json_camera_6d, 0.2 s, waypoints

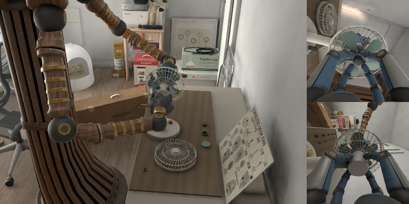R 50 -47 1681, 11 -49 86, 72 -56 -41, 50, tips 0 -34 178, 35 0 178, 0 36 177, -35 1 178. L 66 -112 1787, -13 51 -85, 86 -37 -35, 39, tips 0 29 179, 30 0 179, 0 -30 179, -29 0 179. Base. Camera 1886, 0 -86 -52
{"right": {"position": [0.050, -0.047, 1.681], "rotation": [-0.681, -0.669, -0.299, 0.724, -0.556, -0.408], "gripper": 0.050, "thumb": [0.000, -0.034, 0.178], "index": [0.035, 0.000, 0.178], "middle": [0.000, 0.036, 0.177], "ring": [-0.035, 0.001, 0.178]}, "left": {"position": [0.066, -0.112, 1.787], "rotation": [0.490, 0.779, 0.391, 0.863, -0.369, -0.346], "gripper": 0.039, "thumb": [0.000, 0.029, 0.179], "index": [0.030, 0.000, 0.179], "middle": [0.000, -0.030, 0.179], "ring": [-0.029, 0.000, 0.179]}, "base": [0.000, 0.000, 0.000]}

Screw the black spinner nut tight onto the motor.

{"right": {"position": [0.050, -0.047, 1.681], "rotation": [-0.680, -0.669, -0.300, 0.726, -0.554, -0.408], "gripper": 0.035, "thumb": [0.001, 0.000, 0.157], "index": [-0.012, -0.003, 0.147], "middle": [0.002, -0.006, 0.151], "ring": [0.006, -0.005, 0.153]}, "left": {"position": [0.067, -0.112, 1.788], "rotation": [0.022, 0.859, 0.511, 0.992, 0.044, -0.117], "gripper": 0.039, "thumb": [0.000, 0.029, 0.179], "index": [0.030, 0.000, 0.179], "middle": [0.000, -0.030, 0.179], "ring": [-0.030, 0.000, 0.178]}, "base": [0.000, 0.000, 0.000]}
